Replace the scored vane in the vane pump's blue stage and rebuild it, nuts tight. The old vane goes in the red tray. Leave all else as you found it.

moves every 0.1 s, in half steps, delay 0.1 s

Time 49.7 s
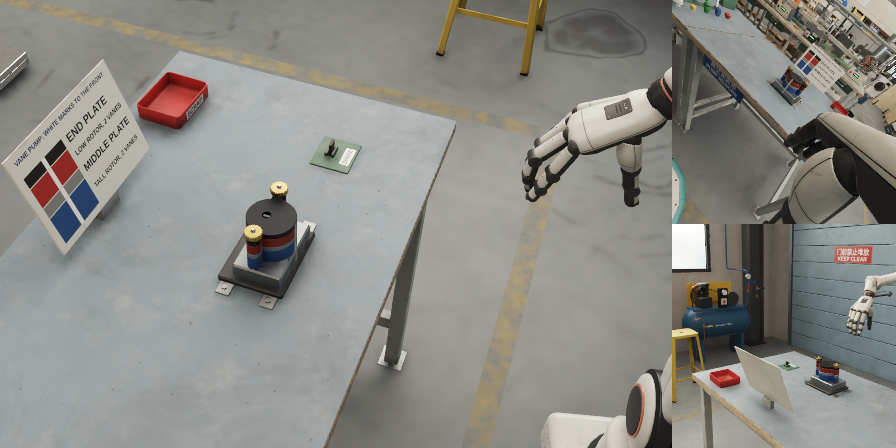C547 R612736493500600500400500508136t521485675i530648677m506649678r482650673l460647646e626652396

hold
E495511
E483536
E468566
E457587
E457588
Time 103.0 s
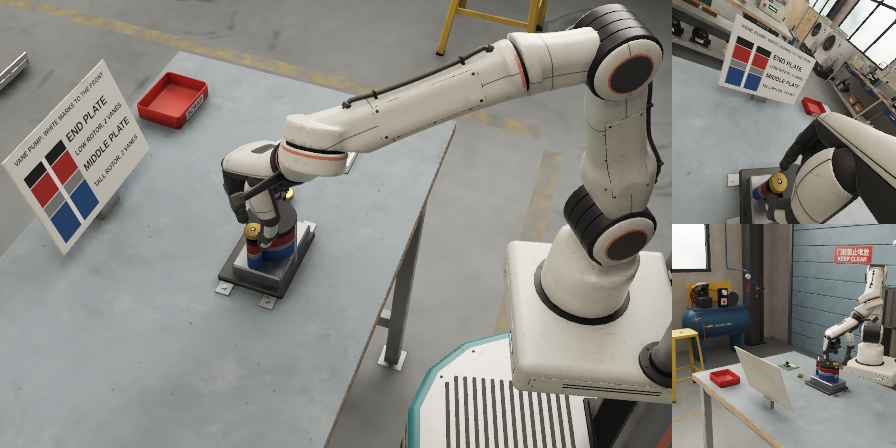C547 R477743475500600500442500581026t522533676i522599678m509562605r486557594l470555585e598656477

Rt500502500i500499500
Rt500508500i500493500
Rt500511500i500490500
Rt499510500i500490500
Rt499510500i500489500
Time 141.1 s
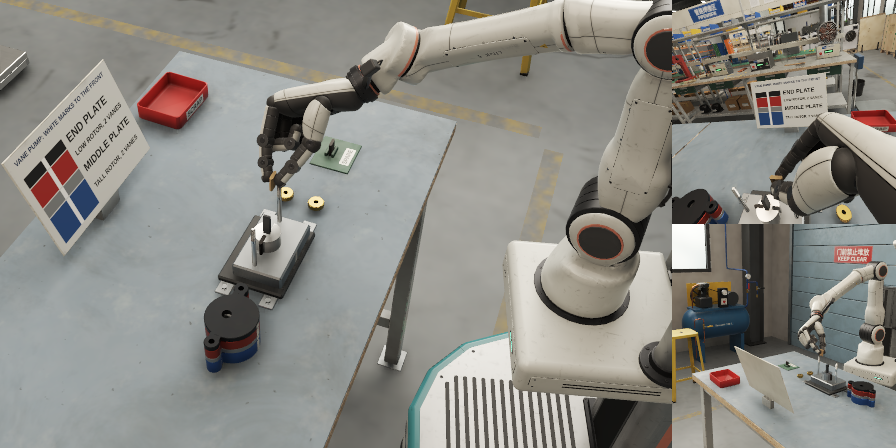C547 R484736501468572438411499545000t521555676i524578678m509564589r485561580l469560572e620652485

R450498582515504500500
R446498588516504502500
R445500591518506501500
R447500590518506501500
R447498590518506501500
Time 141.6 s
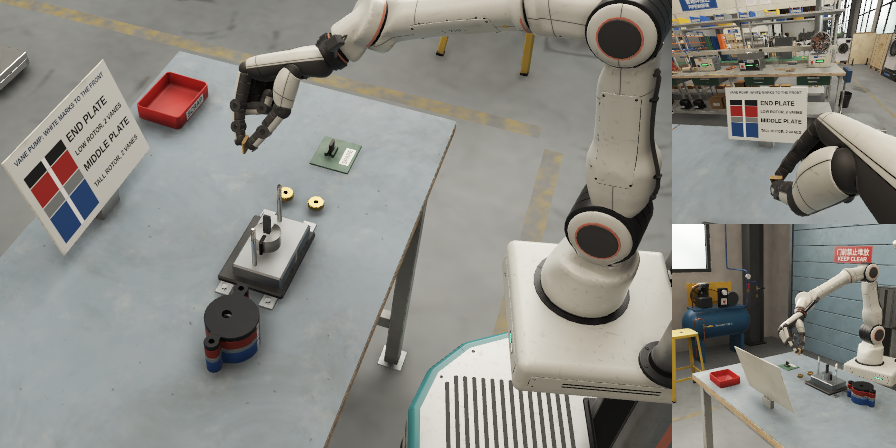C547 R470736524467580449412494547000t521555676i524578678m509564589r485561580l469560572e606654494

R447498590518506501500
R446498588518506501500
R446498588519508503500
R444498589519508503500
R446498588519506503500
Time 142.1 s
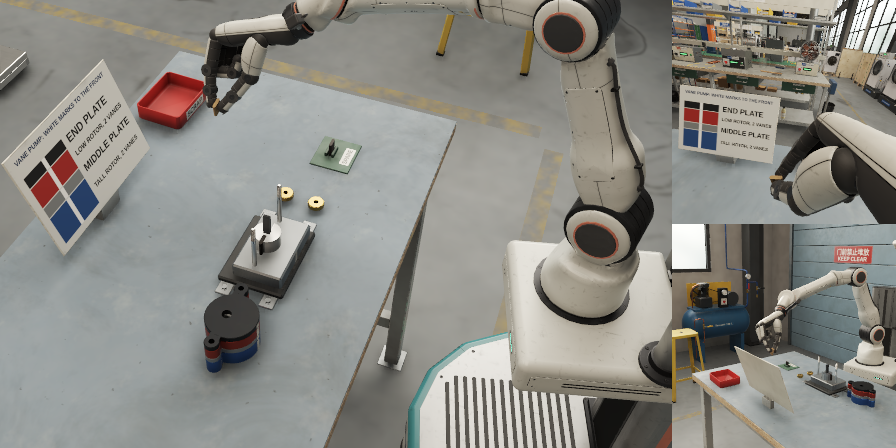C547 R455736549466587464414487549000t521555676i524578678m509564589r485561580l469560572e591660505

R445498591519506503500
R446498588519506503500
R444500589520506502500
R444512583520508502500
R443530576519508503500
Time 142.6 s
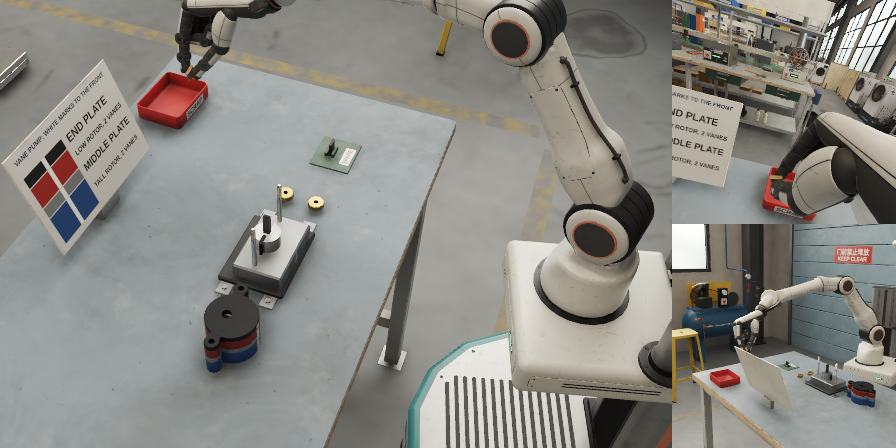C547 R440737575465592480416479549000t521555676i524578678m509564589r485561580l469560572e576672516

R445550565514506503500
R450570552
R461572532504502505500
R474558515
R486534504
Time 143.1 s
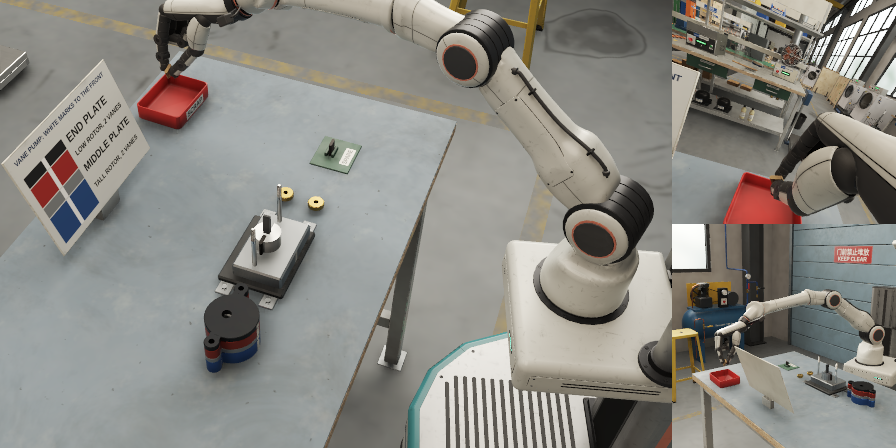C547 R427752592465593489417475550000t521555676i524578678m509564589r485561580l469560572e563690526

R496514500
R501502497503500501500
R501498497
hold
hold
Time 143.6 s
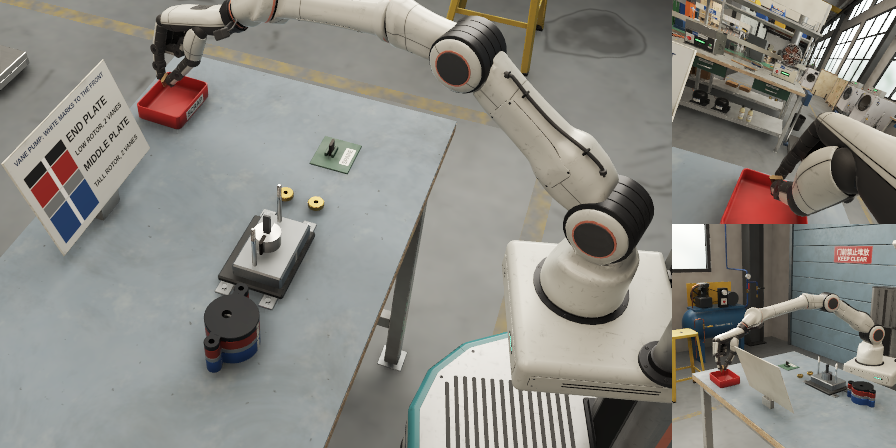C547 R425757593464593491418473550000t521555676i524578678m509564589r485561580l469560572e561693527

hold
hold
R503496497
hold
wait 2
R505512496
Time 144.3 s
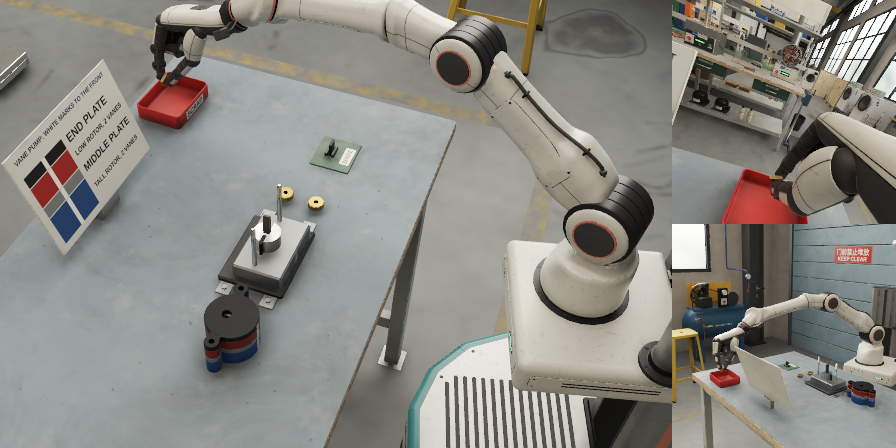C547 R425757592464593491418473550000t521555676i524578678m509564589r485561580l469560572e561693527

R509528496
R507536497
R506532498
R504532498
R502530499t501507498i500493498
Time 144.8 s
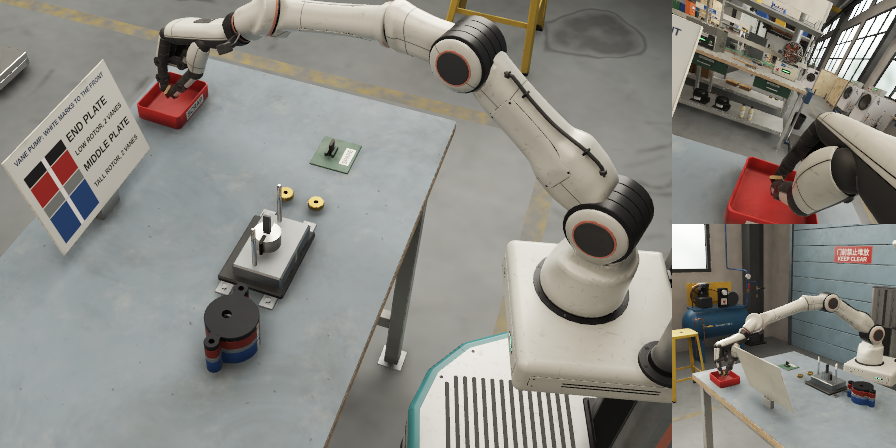C547 R426765592464593491418473550000t521555676i524578678m509564589r485561580l469560572e561693527

R502516499t500502499i500498499
Rt500499500i500501500
Rt500499500
R501498497t500498500i500502500
R501498497t500498500i500502500
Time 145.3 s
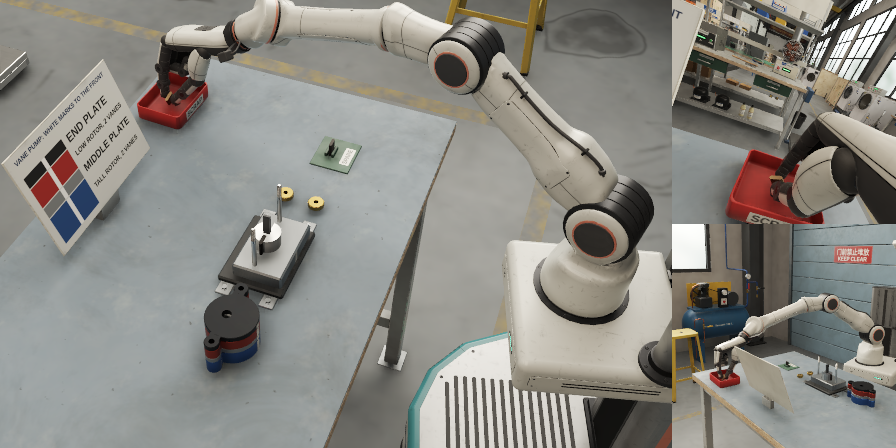C547 R426768592464593491418473550000t521554676i523579678m509564589r485561580l469560572e561694528

Rt500497500i500504500
Rt500497500m500500503r500499502l500499502
Ri499502500m500495506r501495505l501496504
Ri499501500m500499506r501497508l500498506
Rt500499500i499501500m499499510r501499505l501497505
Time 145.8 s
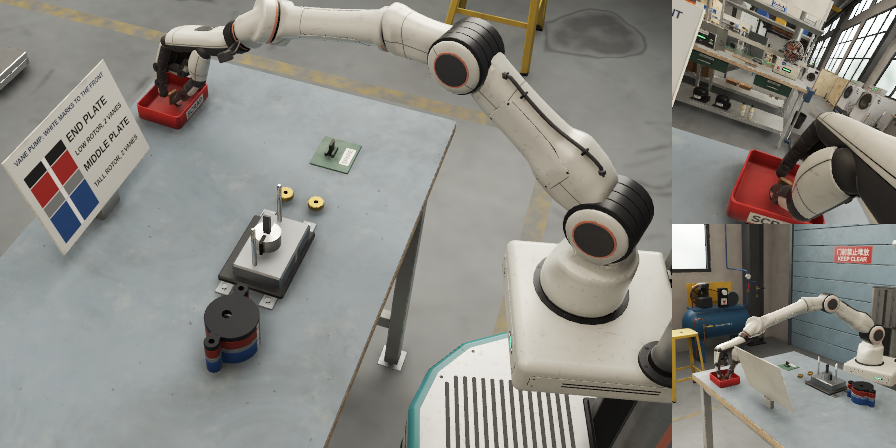C547 R426768592464593491418473550001t521550676i523583678m510561593r486557583l469557575e561694528

Rr500500504l501499507
Rm499500507r500500503l501499506
Rm500500503r499500503l501501504
Rm500500503r500500503l501500502
R502494499r500500503
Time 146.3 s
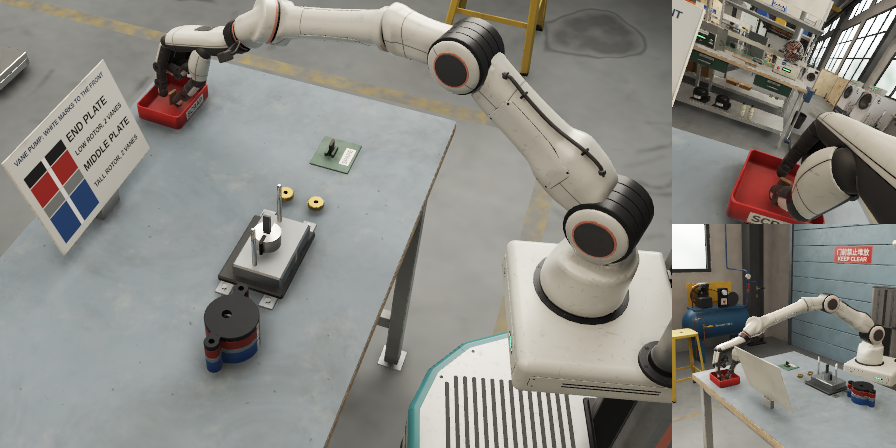C547 R426768592464593491418473550002t521549676i522584678m509562604r486557590l470556584e561694528

R502476499r500500503
R504450498
R506420498
R513406495
R537408491494498501500
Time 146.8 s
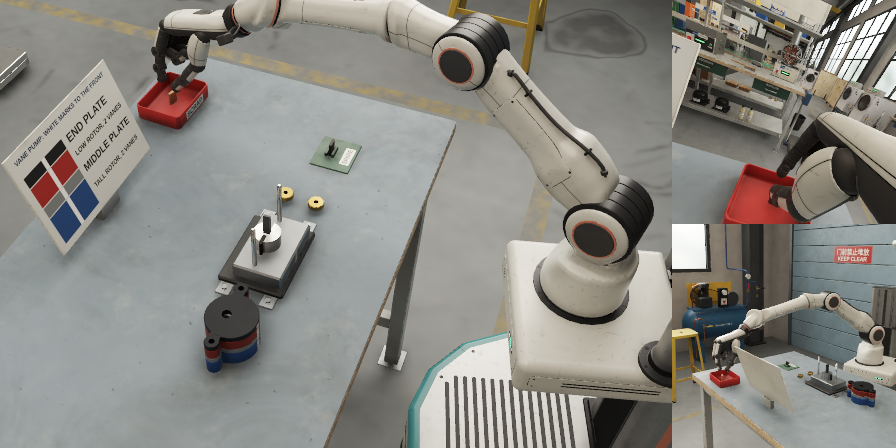C547 R426756592463593491418473550002t521549676i522584678m509562605r486557594l470555585e562691527

R564424486487496499500
R586456483482496499500
R600482479480494500500
R608496478478492500500
R606498479478492499500
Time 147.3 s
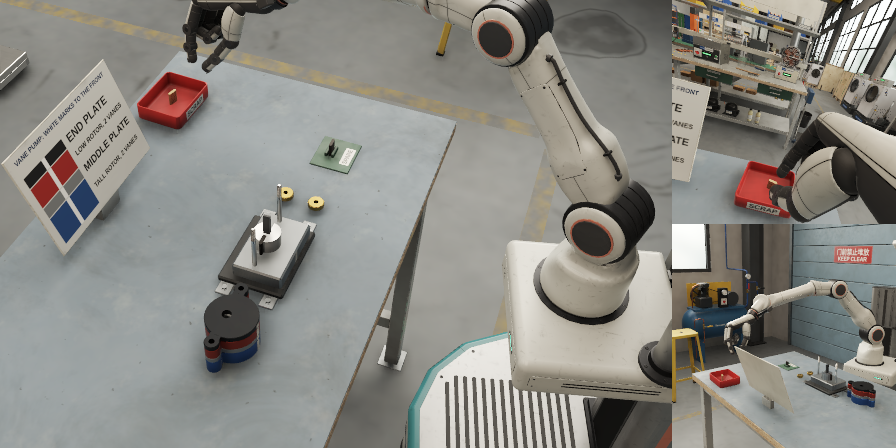C547 R446743587463590478417478551002t521549676i522584678m509562605r486557594l470555585e576676523

R604502478480492498500
R605504477480492498500
R607502476478492499500
R605502477478492499500
R607502476480492498500
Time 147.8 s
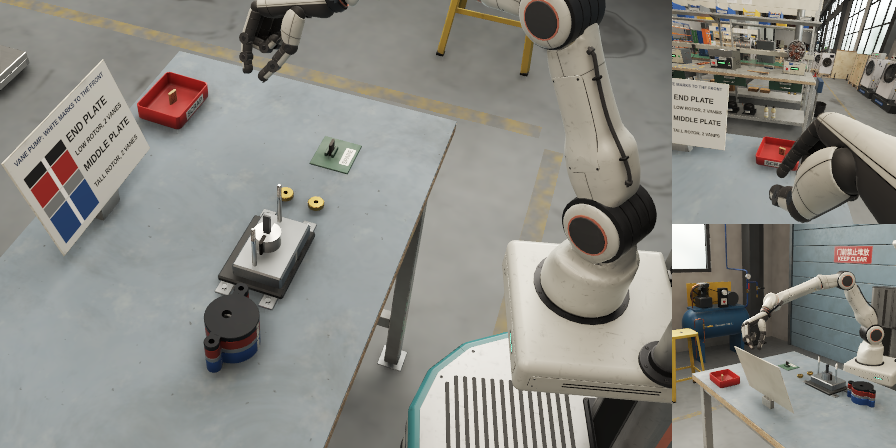C547 R474742580464584460414487549002t521549676i522584678m509562605r486557594l470555585e591665519

R605502477480492498500
R605502477477492497500
R606506479477492497500
R600510479478492499500
R589520479480492498500
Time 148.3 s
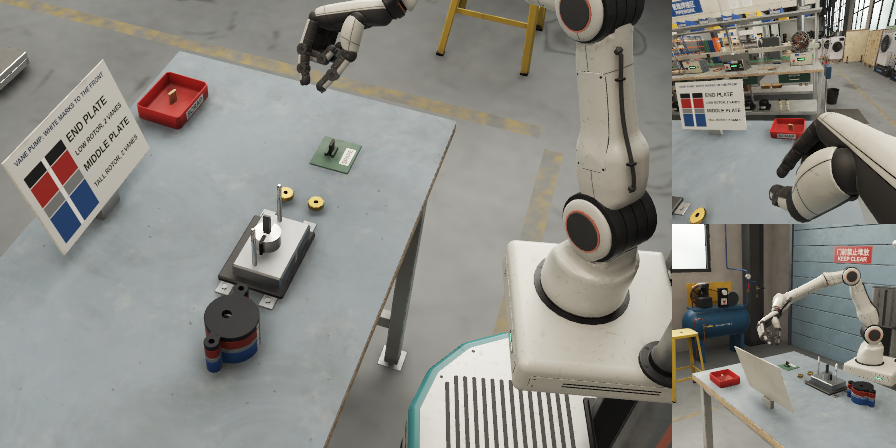C547 R503743573466575444412496547002t521549676i522584678m509562605r486557594l470555585e603660515

R559546486486494497500
R534570492
R511572491
R498560486
R491544480
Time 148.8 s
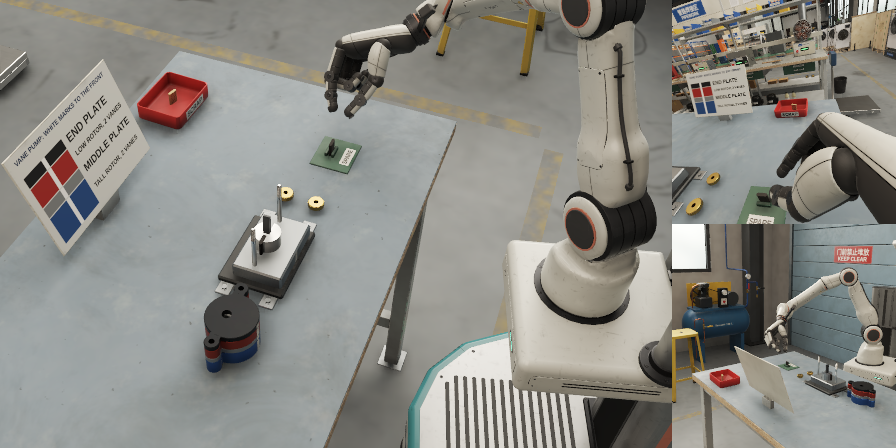C547 R514757570468570437411500545002t521549676i522584678m509562605r486557594l470555585e605661519

R491530480
R496516486
R499504494
hold
hold
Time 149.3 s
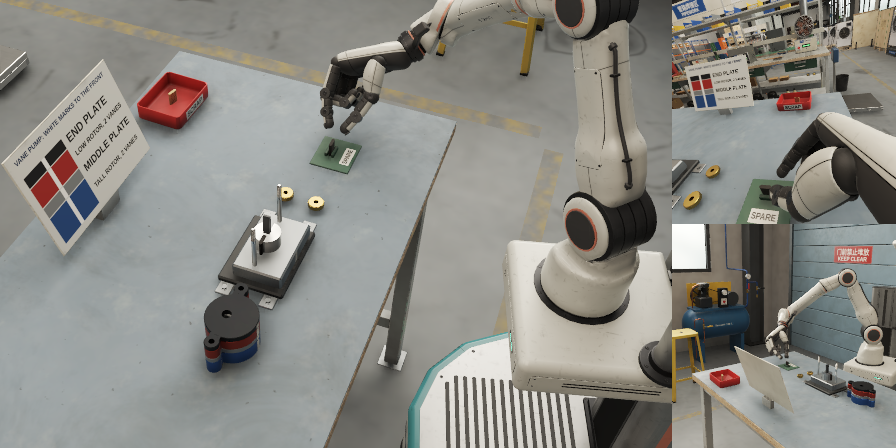C547 R512763566469571436410500544002t521549676i522584678m509562605r486557594l470555585e603662520

R500506489
R500516478501502502500
R498518475
R496518480500502500500
R493516483
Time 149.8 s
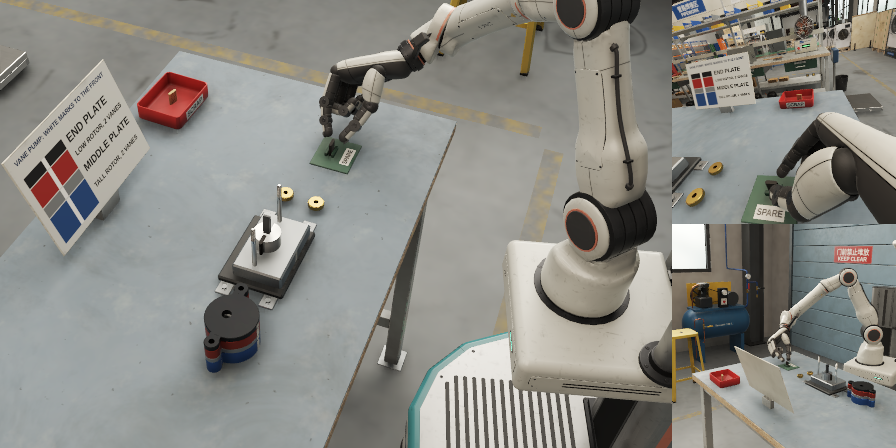C547 R512766563468571437411499545002t521549676i522584678m509562605r486557594l470555585e603662519

R494516485
R497508488
hold
hold
Rt500502500i500498500
Rt500504500i500496500
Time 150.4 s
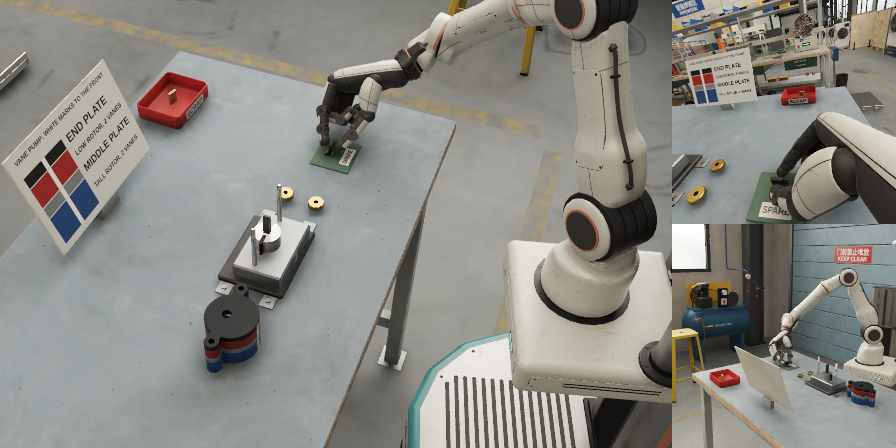C547 R510769560468571437411500546002t521549676i522584678m509562605r486557594l470555585e602662519

Ri500496500
Rt500504500i500495500
Rt500504500i500495500
Ri501495500
Rt500501499i500497499
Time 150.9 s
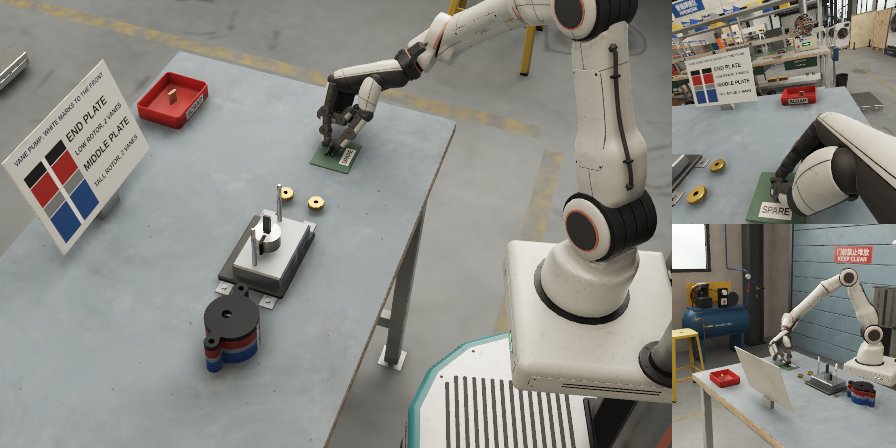C547 R510769560468571437411500546000t521554677i523579679m509562605r486557594l470555585e602662519

Rt501505498i501494497m500500498r500500498l500501498
Rt501509497i501491496m500500495r500500496l501500496
Rt501510497r500500496l501501496
Rm500500495r500500496l501501496
Rm500500496r500500496l501501496
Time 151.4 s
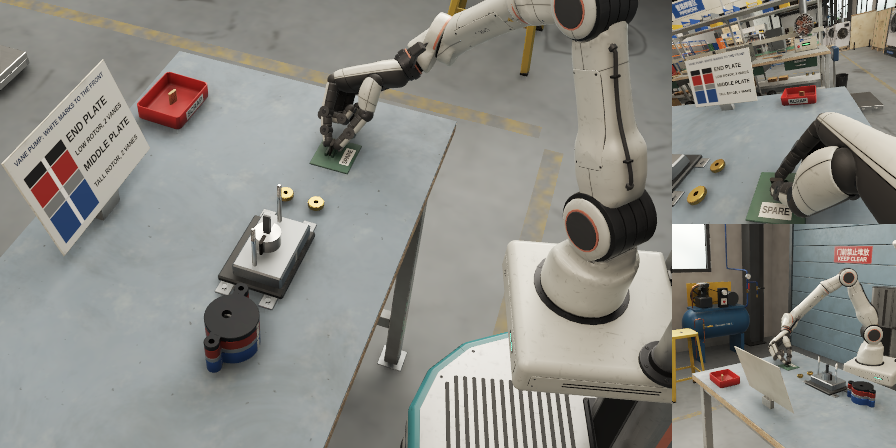C547 R510769560468571437411500546000t521555676i523577678m509562601r486557590l470556581e602662519

Rm500500496r500501496
Rm500500496r500501496l500501497
Rm500500496r499501496l500501497
Rm500500496r499501496l500501497
Rm500500496l500501497
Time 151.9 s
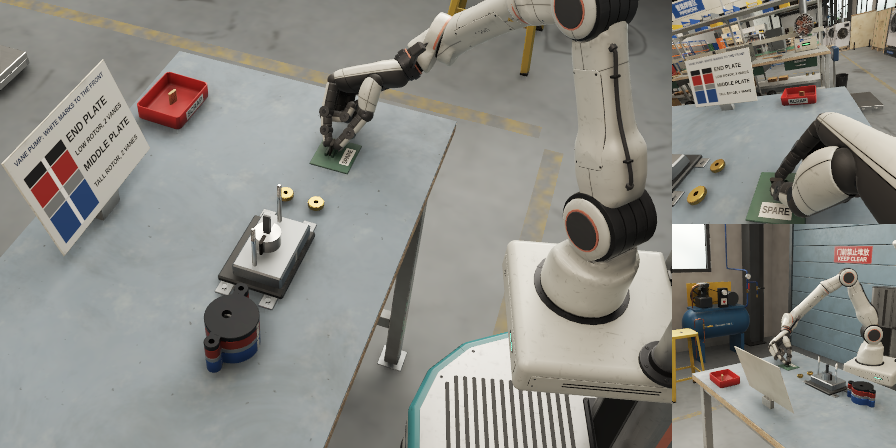C547 R510769560468571437411500546000t521555676i523577678m509562594r486558584l470558576e602662519

R500500500m500501496r500502498l500501498
hold
Rm500501498r500502498l500501499
hold
hold
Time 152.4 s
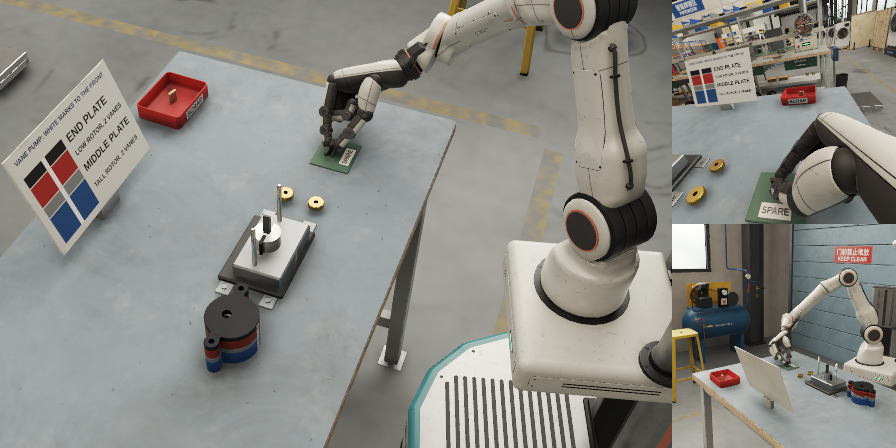C547 R510769560468570437411500546000t521555676i523577678m509564589r486560580l469560572e602662519

R500484500
R500470500
R501460497
R501450497
R502430499
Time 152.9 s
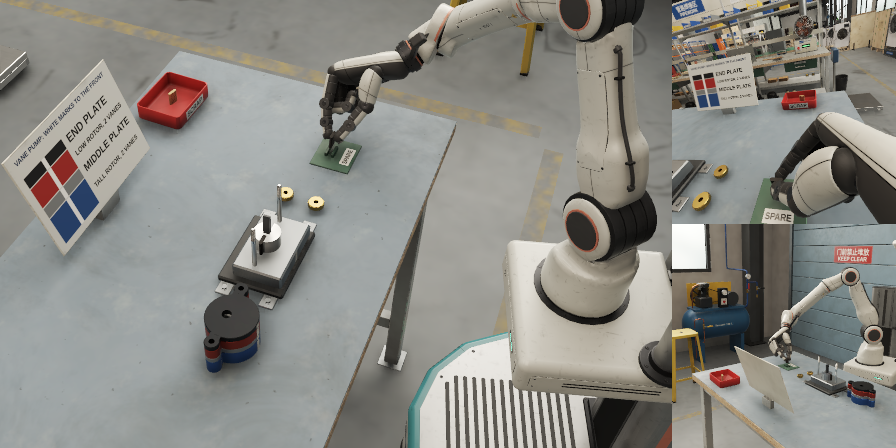C547 R510762560467570437411500546000t521555676i523577678m509564589r486560579l469560572e604660517

R501412497
R498400490
R493402479
R483420455
R473442431
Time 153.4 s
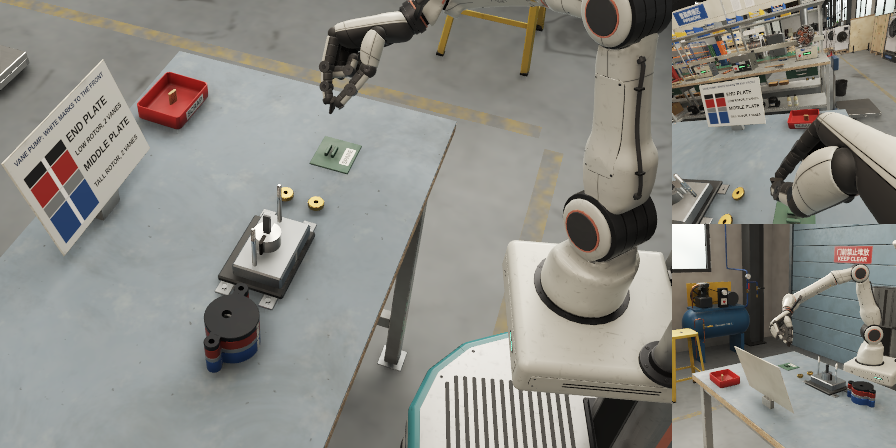C547 R509738557467571438411500546000t521555676i523577678m509564589r486560579l469560572e610656506

R467468412
R464486405500498500500
R463496403
R464498405
R464498405
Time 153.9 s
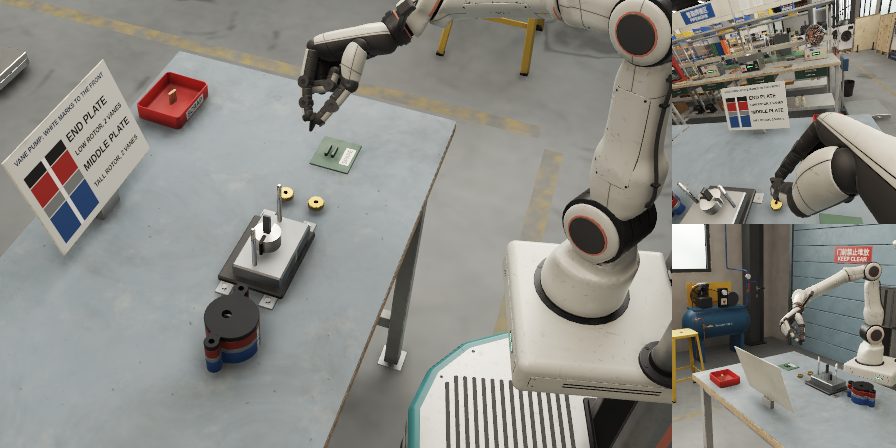C547 R499733533468571437411500545000t521555676i523577678m509564589r486560579l469560572e616653492

R463498403
R463496403
R464496406499498503500
R468498416
R473504431
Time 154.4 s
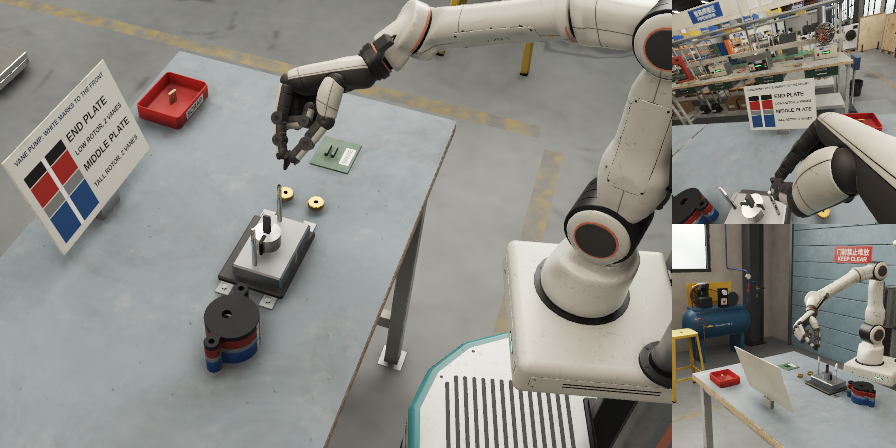C547 R489732507469571437410500544000t521555676i523577678m509564589r486560579l469560572e621652485

R484518457
R492532482
R498544496
R500548500
R501550502
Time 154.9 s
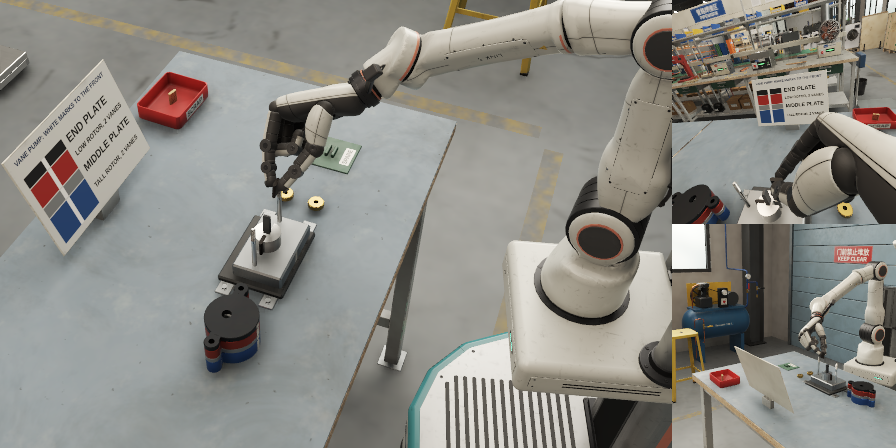C547 R486740499469571437410500544000t521555676i523577678m509564589r486560579l469560572e620652485

R501550502
R501550502
R501548502
R503546501
R502538499
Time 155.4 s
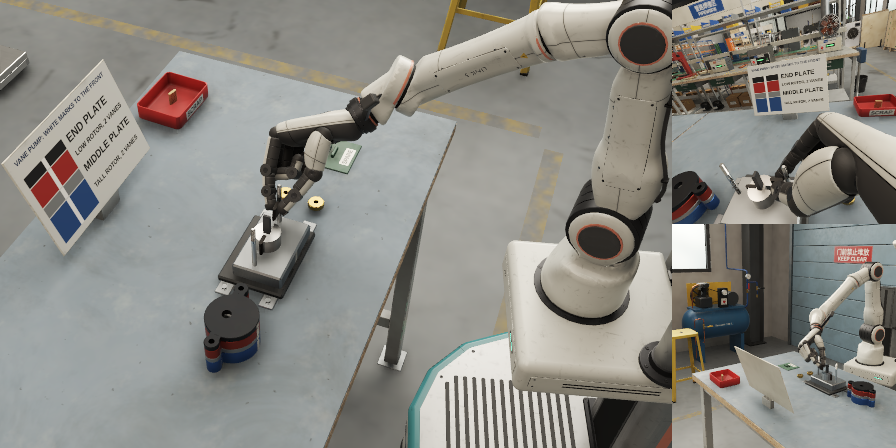C547 R486754499469570436410500544000t521555676i523577678m509564589r486560579l469560572e613653489

R502522499
hold
hold
hold
hold
R500500500
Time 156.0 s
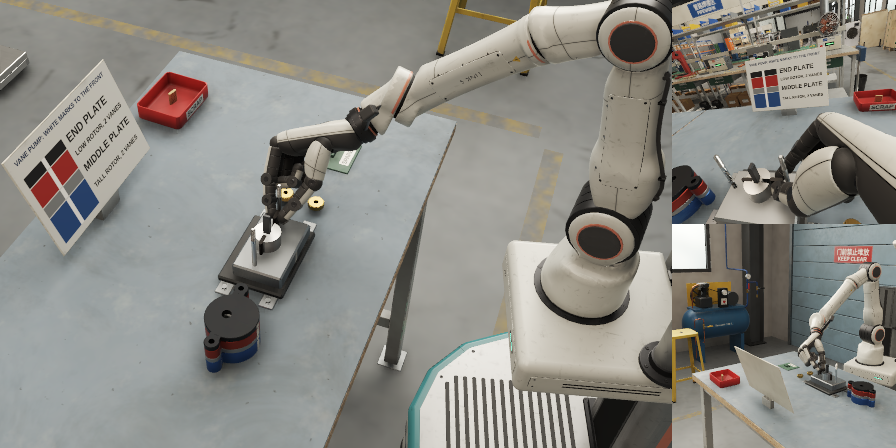C547 R486758499468571437410500544000t521555676i523577678m509564589r486560579l469560572e610653491

R500502500
R500504500
R500506500
R500506500
R502506499
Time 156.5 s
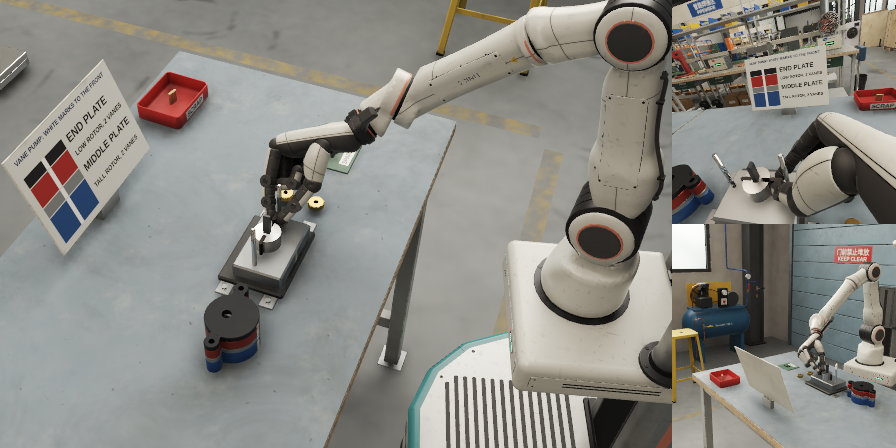C547 R485759499468571437410500544000t521555676i523577678m509564589r486560579l469560572e609653491

R502506499
R500506500
R502498499
R502498499
hold
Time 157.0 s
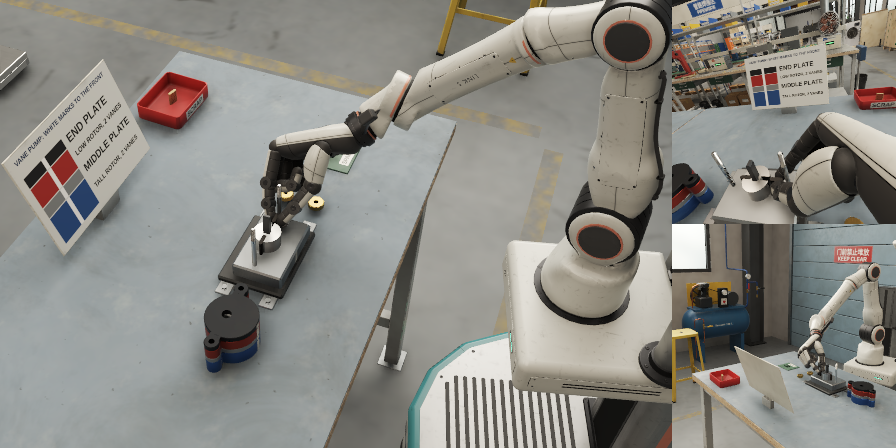C547 R486760499468571437410500544000t521555676i523577678m509564589r486560579l469560572e609653491

hold
hold
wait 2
R501498497
R499498494
R496498491
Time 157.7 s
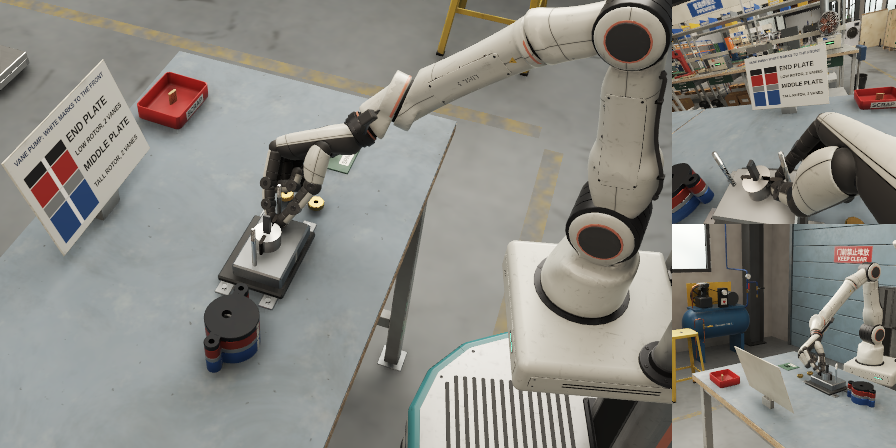C547 R485760499468571437410500544000t521555676i523577678m509564589r486560579l469560572e609653491

R496498491
hold
hold
Rt502507498i501494498
Rt500503499i500498499
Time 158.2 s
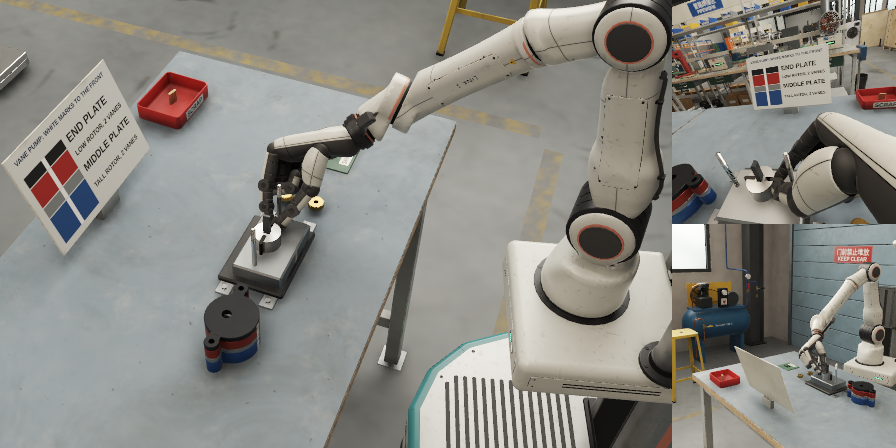C547 R485760497468571437410500544000t521555676i523577678m509564589r486560579l469560572e609653491

Rt500499500i500501500
Ri500501500
Rt500498500i500501500
Rt500498500i500502500
Rt500497500i499503500
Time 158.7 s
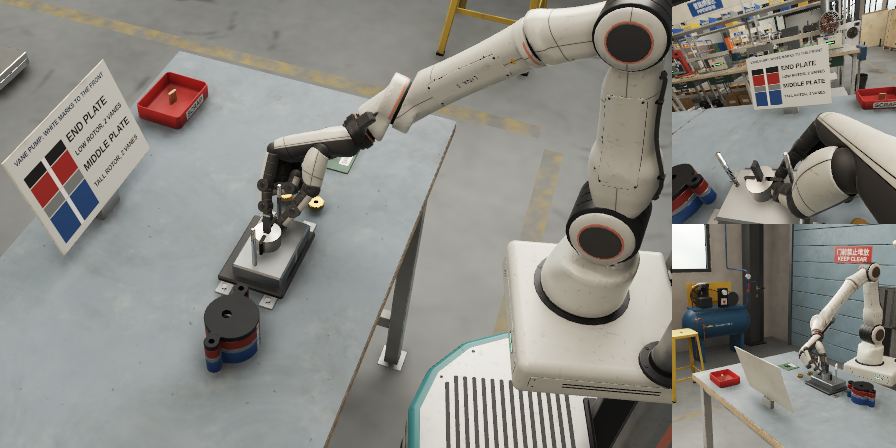C547 R485760497468571437410500544000t521553676i523579678m509564589r486560579l469560572e609653491

Rt500498500i499502500
Ri499502500m500498504r500499502l501498503
R502498504i500502500m500499506r500499505l500498505
R504498509m500497507r500496507l501497508
R505498511t501499500i500501500m500500509r500498509
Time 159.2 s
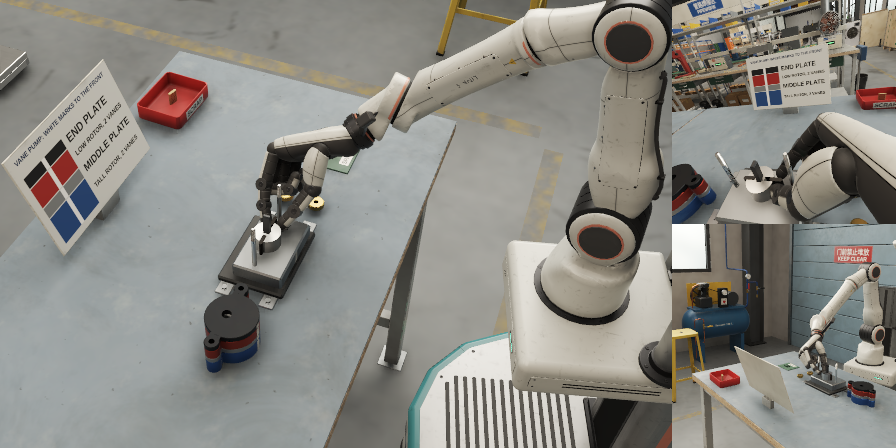C547 R485760498468571437410500544001t521551676i523583678m509562594r486559583l469558576e609653491

R505500511499502498500r500500506l500501504
R505500507m500501506r500501505l500500502
R503498503500500500500r500500503l500500502
Rm500500503r500500503
Rt500501500i500499500r500500502l501499503
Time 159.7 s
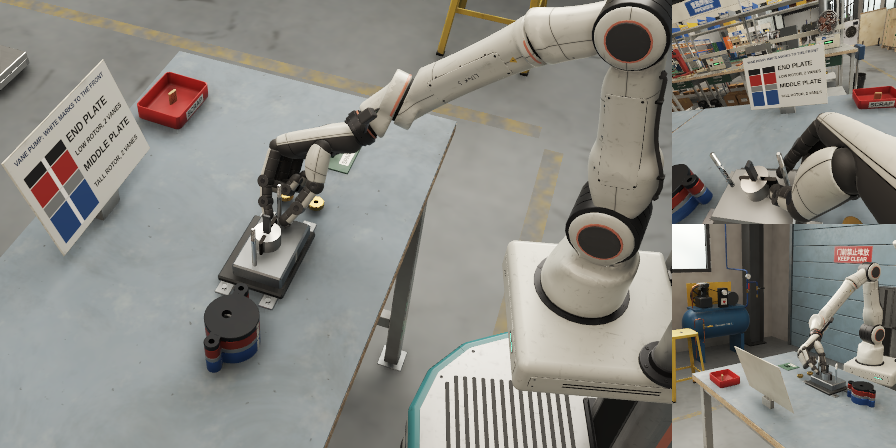C547 R486760500468571437411500545001t522550676i523583678m509562604r486557593l469557582e609653491

Rt500503500i500496500l501499502
hold
Rt499503500i500496500
Rt499503500i500496500
Ri501496500
Rt500503500i500495500
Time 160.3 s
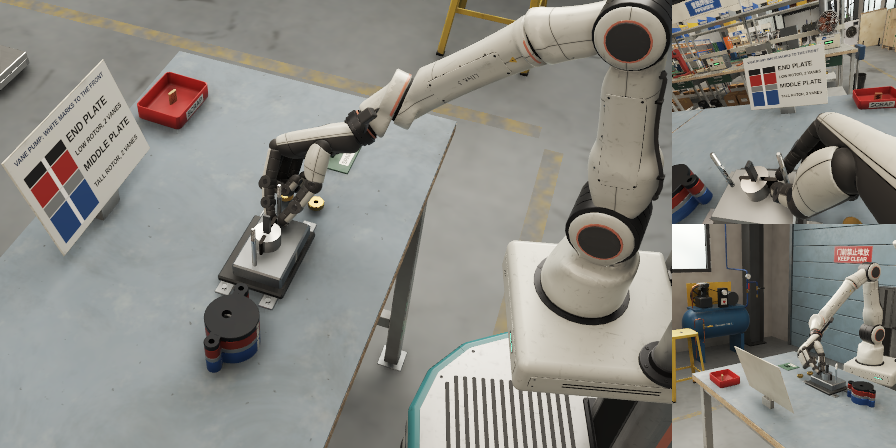C547 R486760500468571437411500545000t521554676i523578678m509562605r486557594l470556585e609653491

Rt500503500
Rt500503501i500498500
Rt500504501
Rt500501499i500497499
Rt501504498i501493498m500500498r500500497l500500498
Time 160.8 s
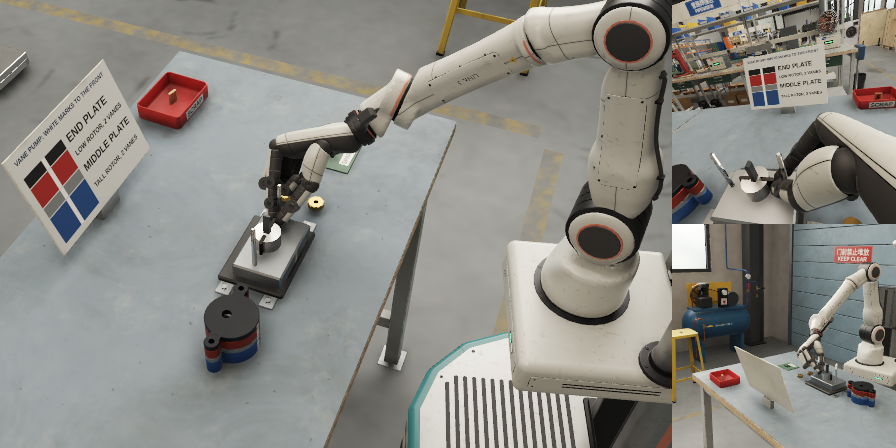C547 R486760500468571437411500545000t521557677i523575679m509562605r486557594l470556585e609653491

Rt501504497i502492497m500499495r500500496l501500496
Rt501502499i501495498r500500496
Rt500502499i500495498m500500495r499500496l501501496
Rt500503499i500495498m500500495r499500496l501501496
Rt500502500i500496499r500500496l500501497
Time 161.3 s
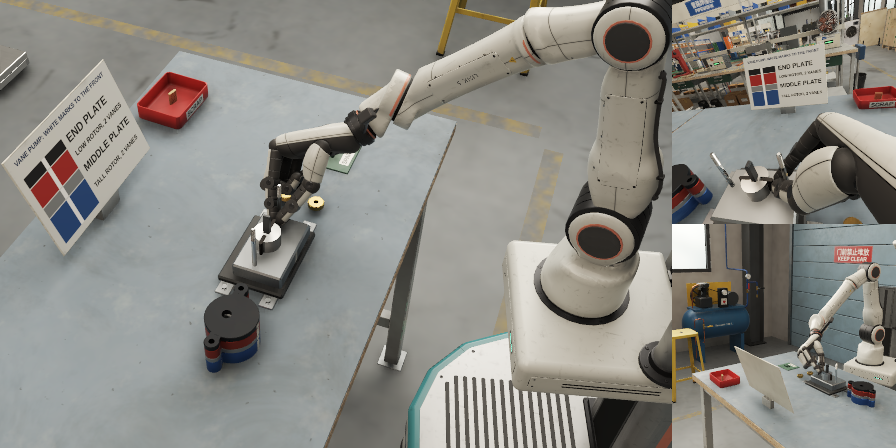C547 R485760500469571437411500545000t521558676i524573678m509561599r486557589l470556580e609653491

Ri501496499m500501497r500501497l500501498
Rt501504499i501494498l500501498
Rt501505498i501493498m500501498r500502498
R503500501t501506498i501492498m500501497r500501497l500501498
Rt501507498i501491497m500501497r500501497l500501497
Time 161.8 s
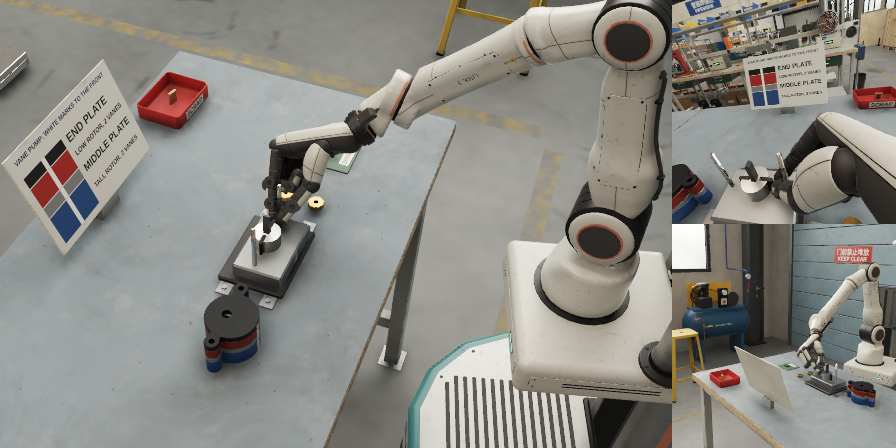C547 R485760500469571437411500545000t521557676i523574679m509563594r486559584l469558576e609653491

Rt501508497i502489496m500501497r499501497
hold
Rm500500498r499502498
R507498497l500501499
R506498493
R504498490
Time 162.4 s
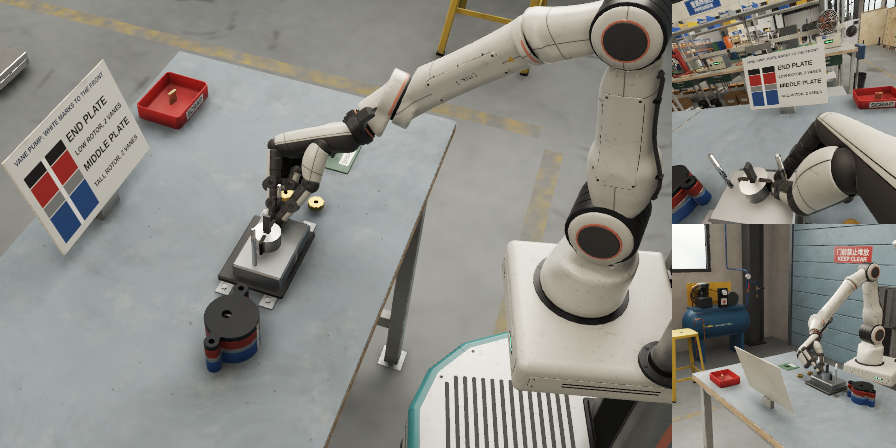C547 R485760500469571436411501545000t521556676i524573678m509564589r485561580l469559573e608654491

R503498488
R506498499
hold
hold
hold
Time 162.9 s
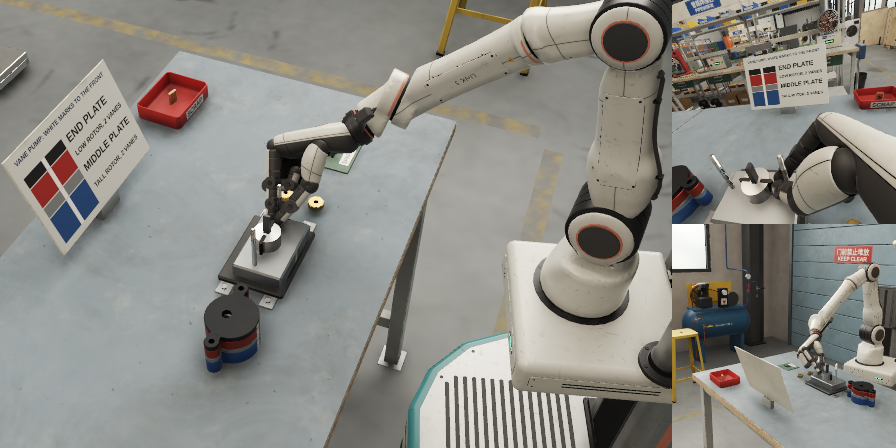C547 R485760499469571436410501544000t521556676i524573678m509563589r485561580l468560572e608654491

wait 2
R503498501500500500500
hold
R504498500
hold
R502498499500500500500
hold
